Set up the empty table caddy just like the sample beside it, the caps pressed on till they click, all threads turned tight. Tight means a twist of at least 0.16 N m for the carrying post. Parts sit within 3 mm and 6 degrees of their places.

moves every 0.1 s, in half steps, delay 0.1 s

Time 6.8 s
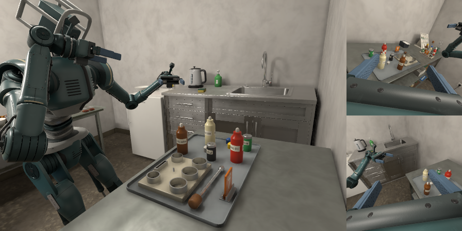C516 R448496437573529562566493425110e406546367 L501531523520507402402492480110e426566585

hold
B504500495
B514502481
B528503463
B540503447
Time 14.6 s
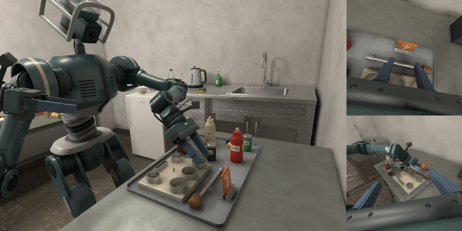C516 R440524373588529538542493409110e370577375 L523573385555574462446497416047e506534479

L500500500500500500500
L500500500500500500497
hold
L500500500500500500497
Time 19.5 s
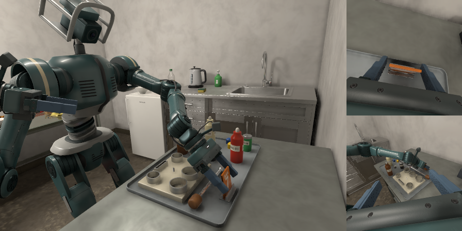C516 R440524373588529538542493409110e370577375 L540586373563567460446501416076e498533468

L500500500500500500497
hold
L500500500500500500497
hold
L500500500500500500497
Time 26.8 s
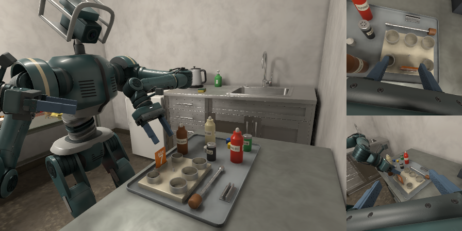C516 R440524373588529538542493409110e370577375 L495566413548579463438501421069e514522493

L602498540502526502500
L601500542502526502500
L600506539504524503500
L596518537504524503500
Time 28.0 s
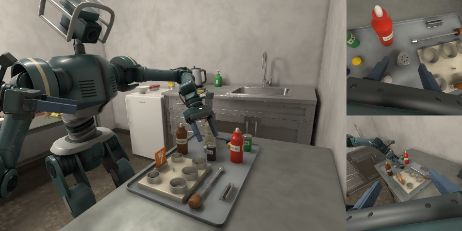C516 R440524373588529538542493409110e370577375 L533575429530582452415500448069e516523530

hold
L503512494500500500497
L508526489
L511546481500500500497
L513556476
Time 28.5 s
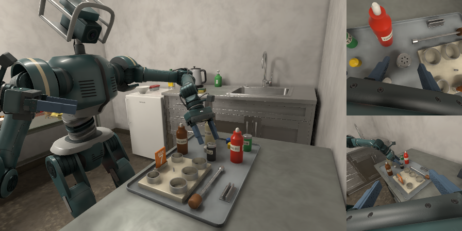C516 R440524373588529538542493409110e370577375 L535580426530582452415500448063e516526527

L513550479500500500497
L510536485
L505518493500500500496
hold
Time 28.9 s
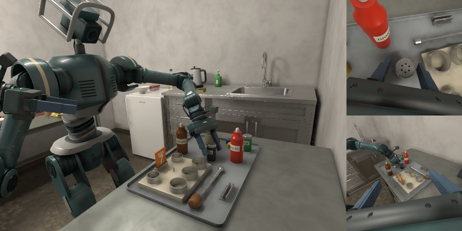C516 R440524373588529538542493409110e370577375 L536588423530583452415500448056e516530523

hold
hold
L500498500500500500478
hold
hold
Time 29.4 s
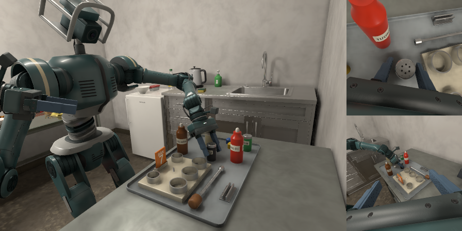C516 R440524373588529538542493409110e370577375 L537588423530583452415500448047e516530523

hold
hold
hold
L500488500500500500497
L498474500500502500500
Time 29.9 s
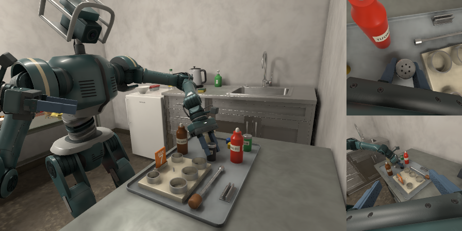C516 R440524373588529538542493409110e370577375 L536588423530583452415500448035e516530523

L493454495500506500500
L483444490500512500500
L465450477500524500500
L448466465500532500500e505478480
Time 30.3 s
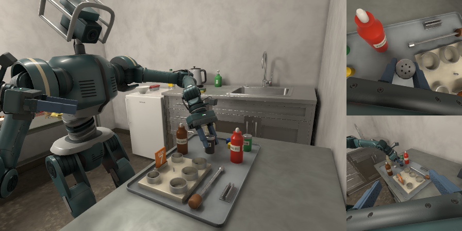C516 R440524373588529538542493409110e370577375 L533577421525583449410500456035e517525523

L439476458500536500500
L437478457500536500500
L437480459500536500500
L437480457500536500500
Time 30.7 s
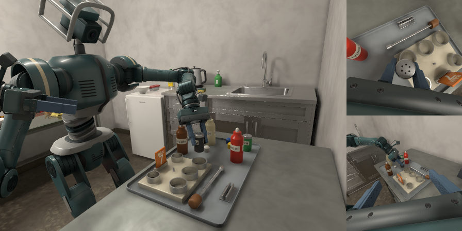C516 R440524373588529538542493409110e370577375 L520572412511583445402501481035e518523517

L437480457500536500500
L439480460500536500500
L438482462500536502500
L436482461500536502500
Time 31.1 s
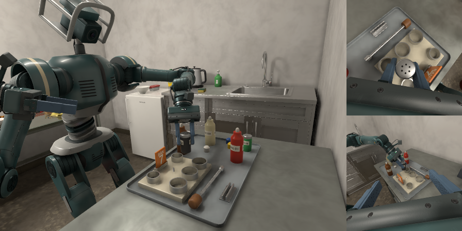C516 R440524373588529538542493409110e370577375 L507568403496583444400500507035e517522508

L437480459500536500500
L437480459500536500500
L438484462500536500500
L440488464500536500500
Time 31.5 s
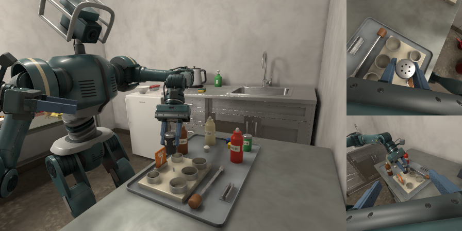C516 R440524373588529538542493409110e370577375 L493565395482583447406500533035e515522498

L442498464500536500500
L446514467500534500500
L457538474500530500500
L472554484500524500500
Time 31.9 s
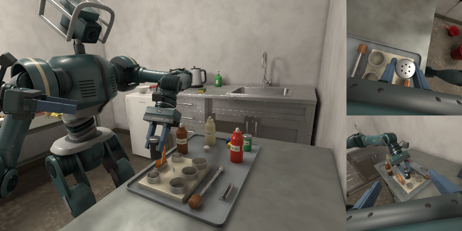C516 R440524373588529538542493409110e370577375 L483566388470583452415500553035e513523489

L485550494500516502500
L496536499500508500500
L500518500
hold
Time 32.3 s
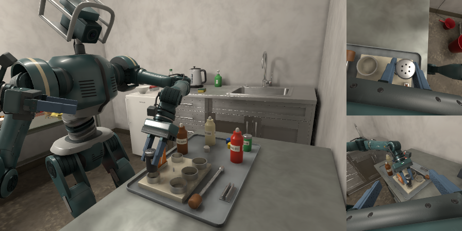C516 R440524373588529538542493409110e370577375 L480575387466583456421500562035e510529485

hold
hold
L502506500
L504516499498500500500
L502524498
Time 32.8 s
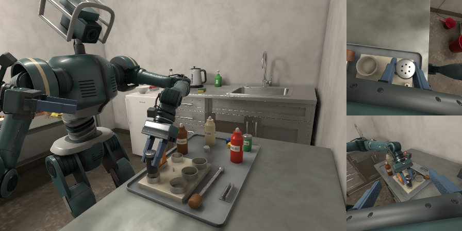C516 R440524373588529538542493409110e370577375 L481576387466583456421500561035e510529485

L500526500
L500526500
L500526500
L500516500
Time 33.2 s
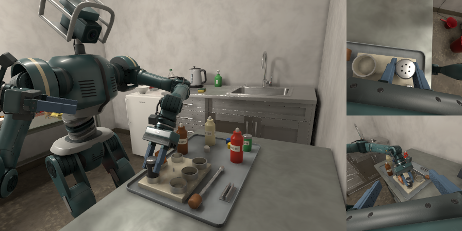C516 R440524373588529538542493409110e370577375 L481582387466583455421500561035e509532485

L500506500
hold
hold
L500500500500500500531
hold
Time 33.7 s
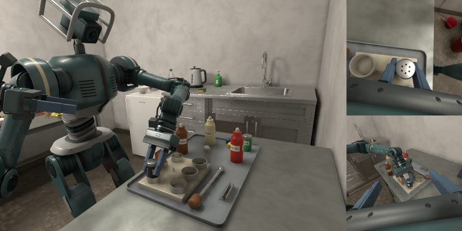C516 R440524373588529538542493409110e370577375 L481583387466583455421501561036e509533485

hold
hold
hold
hold
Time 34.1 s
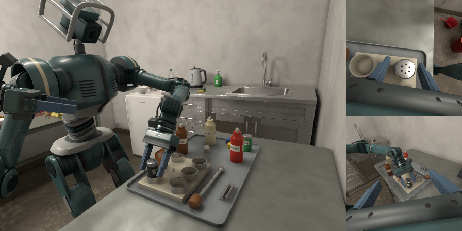C516 R440524373588529538542493409110e370577375 L481583387466583455421501561066e509533485

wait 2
L502492502
L505482507
L512464514
L515448520
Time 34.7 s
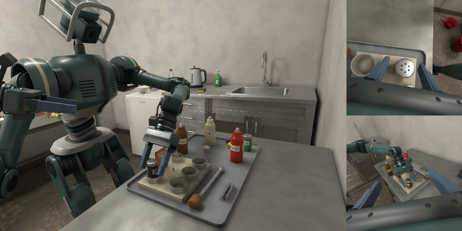C516 R440524373588529538542493409110e370577375 L481582387466583455421501561066e509533486

L521434523500494500500
L527432524498486500500e520458533
L539444523498478502500
L553466525496470501500
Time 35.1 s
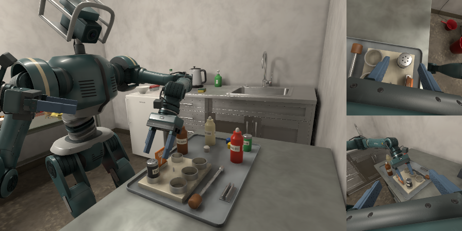C516 R440524373588529538542493409110e370577375 L486569392468582453418501557066e513526492

L563484528496464499500
L565492531496462499500
L565492529494462499500
L567494529494462499500
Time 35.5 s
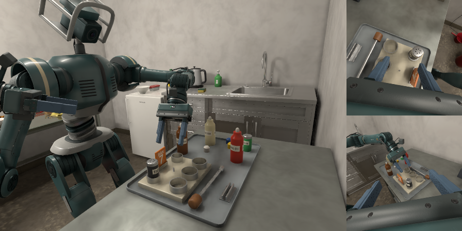C516 R440524373588529538542493409110e370577375 L500564398483581443405502533066e517522505

L569494531496462499500
L566494533496462499500
L567494531496462499500
L566496533496462499500
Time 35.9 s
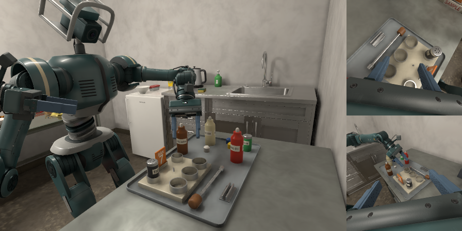C516 R440524373588529538542493409110e370577375 L514562405500578438400504505066e518521515

L566494533494462499500
L566494533494460499500
L568494533496460501500
L566494533496462499500e499494524
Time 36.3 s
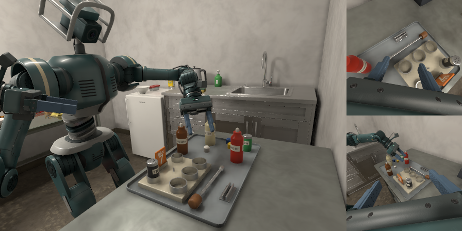C516 R440524373588529538542493409110e370576375 L528561412518576437403503477066e518521522

L568494535496462499500e499490524
L566494535494462499500
L566496535494462499500
L564500535496462499500
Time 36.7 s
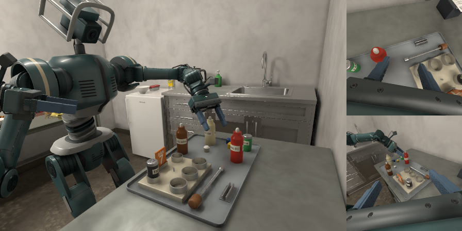C516 R440524373588529538542493409110e370577375 L542560419535574442413502451066e517520527

L557508530496466499500
L541518524496472499500
L524522515498482500500
L511514508500490500500
